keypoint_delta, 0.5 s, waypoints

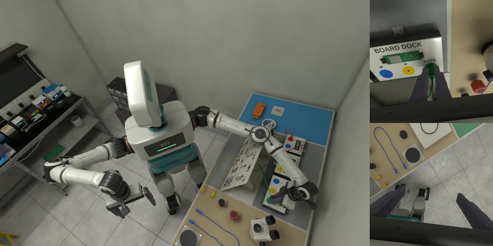R -356 851 298, 0 100 0, -95 0 -32, 128. L 264 1159 408, -37 90 21, -51 -1 -86, 15. Base. Camera 1229, -13 74 65, 98 18 0

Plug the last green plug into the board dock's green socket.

R502500499499501500499501500 L501518502514502515499501490 B500500500
